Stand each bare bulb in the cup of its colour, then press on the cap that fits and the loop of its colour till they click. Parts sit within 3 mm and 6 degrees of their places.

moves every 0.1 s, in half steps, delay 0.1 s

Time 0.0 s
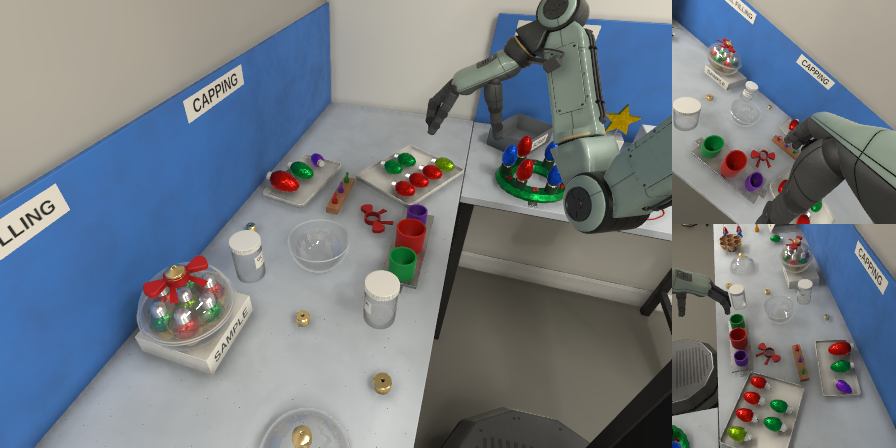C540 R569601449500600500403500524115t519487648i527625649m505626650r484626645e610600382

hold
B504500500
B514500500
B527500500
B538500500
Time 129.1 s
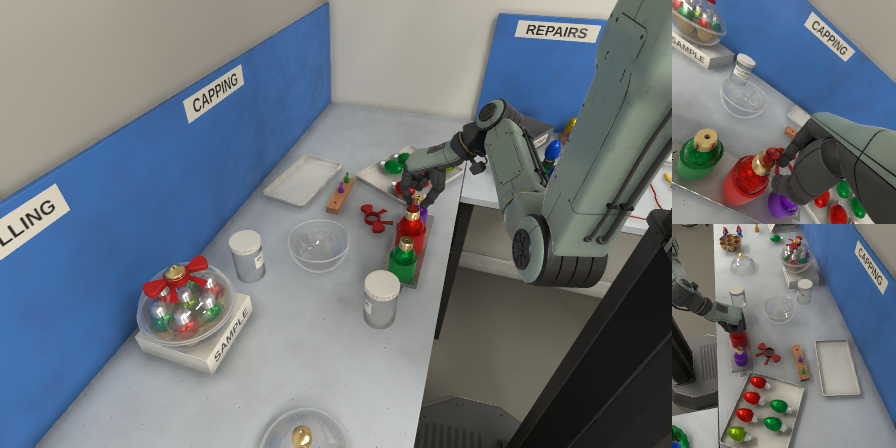C540 R548645445495600502409495541005t519539648i521573650m508553589r487549579e576597350

R494472490
R490482483
R488492475
R488498475
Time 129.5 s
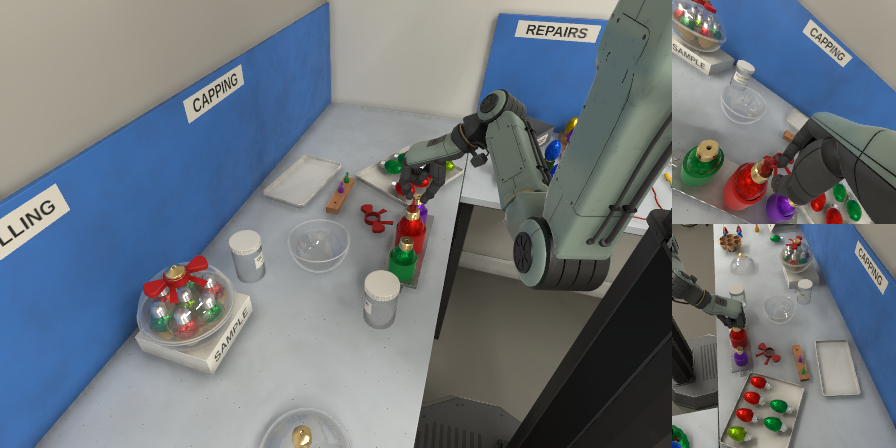C540 R546640442495600502409495541005t519539648i521573650m508553589r487549579e576597349

R488500479
R493500488
hold
R500500500
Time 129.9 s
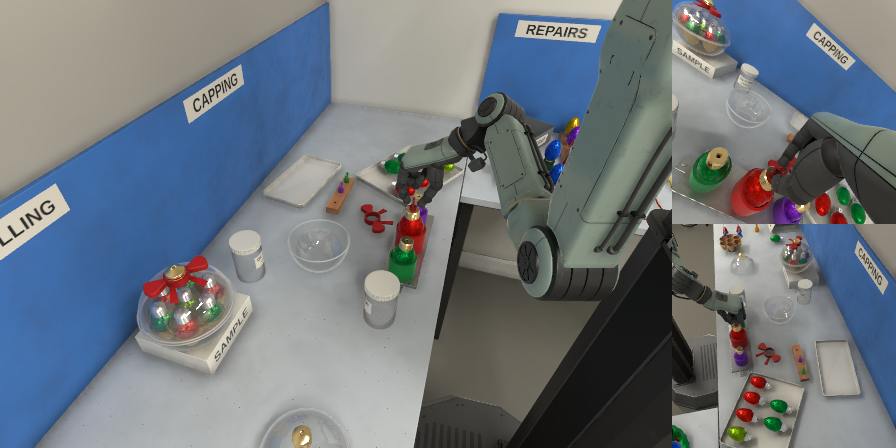C540 R544640438495600502409495541005t519539648i521573650m508553589r487549579e576597344

Ri500498500
Rt500503501i501495500
hold
Rt500504500i501495500
Rt500506500i500495500
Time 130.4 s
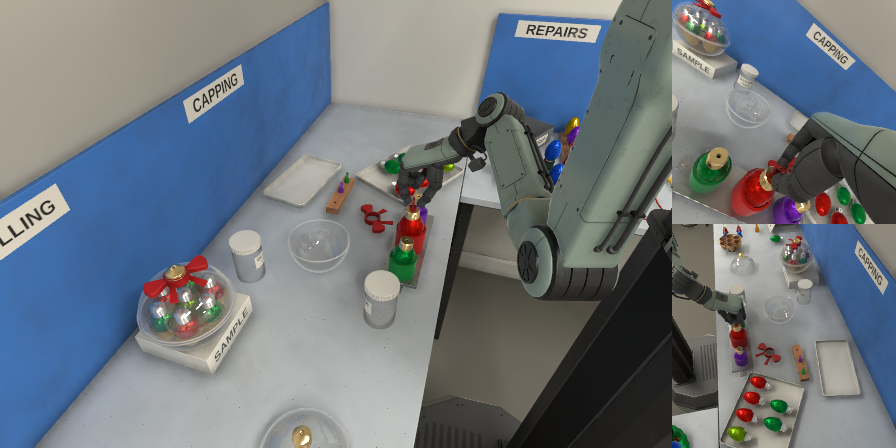C540 R544640438495600502409495541001t519541649i522569650m508553589r487549579e576597344

Ri500495500
Rt500505500i500495500
Rt500505500
Rt500504499i501496499m500500499r500500499
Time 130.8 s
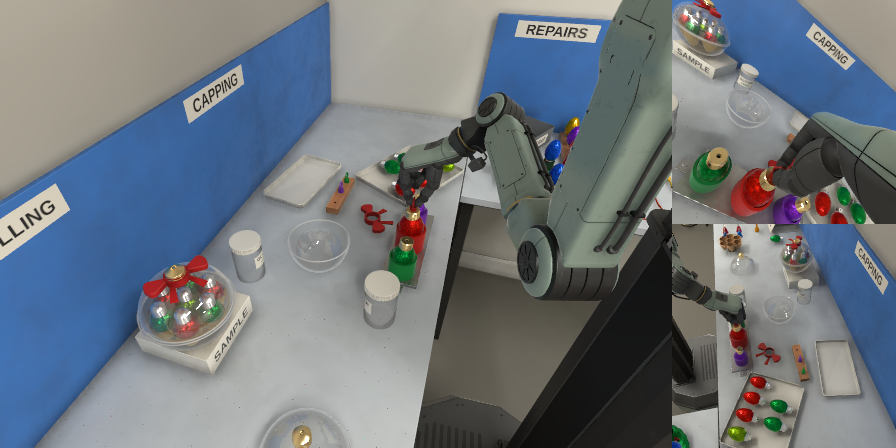C540 R544640438495600502409495541000t520546649i522564651m508553589r487549579e576597344

Ri501495499m500500497r500500497
Rt500504498i501494498m500500496
Rm500500496r500500497
Rt500505499r500500498
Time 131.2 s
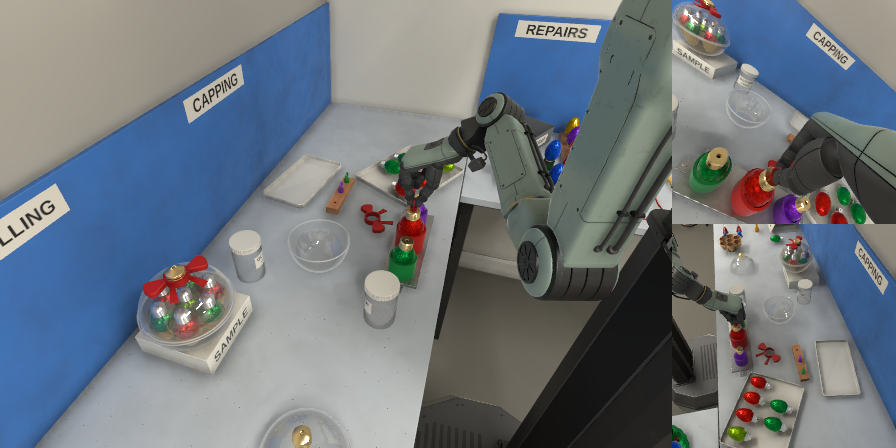C540 R544640438495600502409495541000t519547649i523562650m508553587r487549577e576597344

Ri500499500
Rm500500499r500500499
R500498500t501507498
Ri501497499
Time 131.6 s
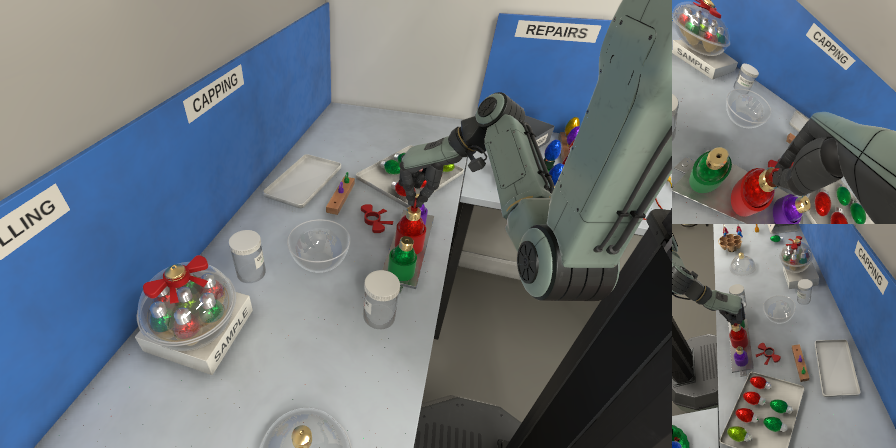C540 R544640438495600502409495541000t519546649i523561650m508553584r487549575e576597344

R506498506i501496499
R513500511
R512500509
R505500504i500497499m500500501
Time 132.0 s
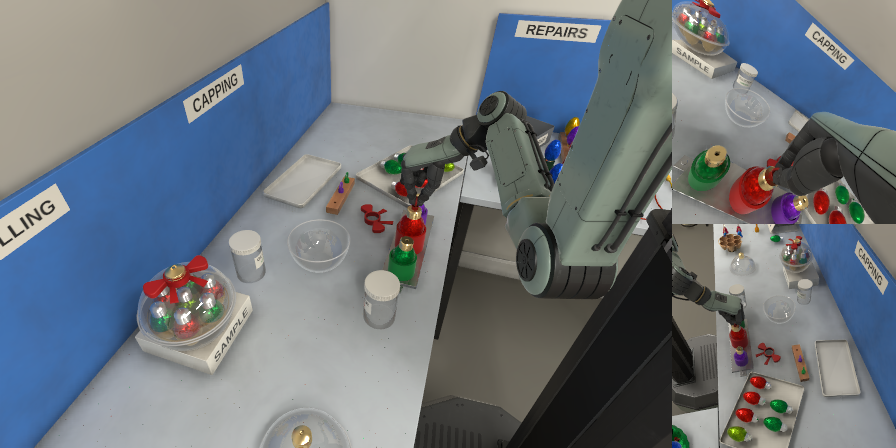C540 R546640439495600502409495541000t519547649i523561650m508553584r487549575e576597346

R501500502t500503499i499500500m500500503r500500502
Rt500499500i499502500m500500504r500500504
Rt500496500i499505500m500500504
Rt500493500i499508500m500500503r500500503
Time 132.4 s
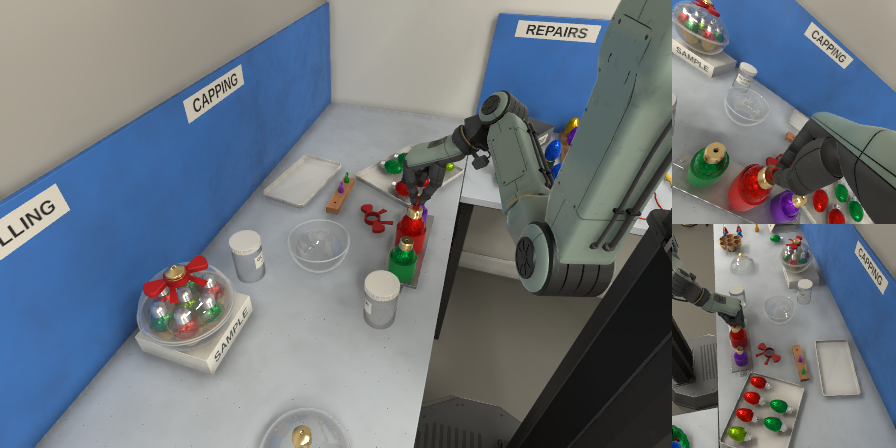C540 R546640440495600502409495541000t519546649i522562650m508553586r487549577e576597346

Rt500492499i498513501
Rt500495500i498514501
Rt500498500i499506500
hold
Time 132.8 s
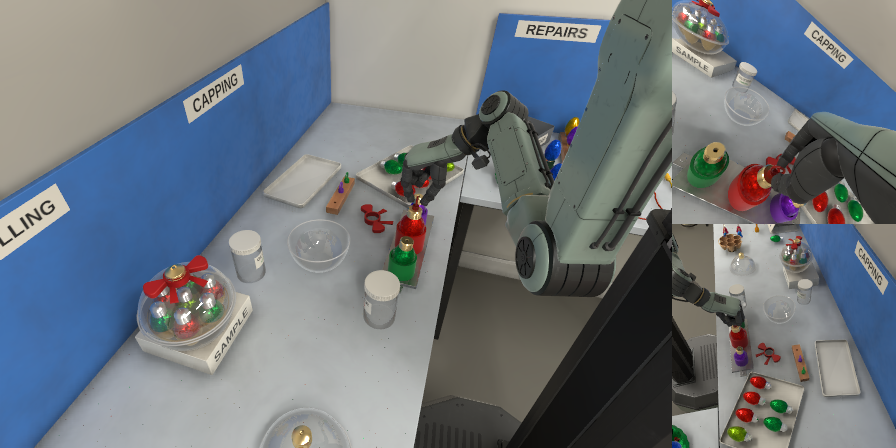C540 R547640440495600502409495541005t519538649i521573651m508553589r487549579e576597346

hold
Ri500499499
hold
hold
hold
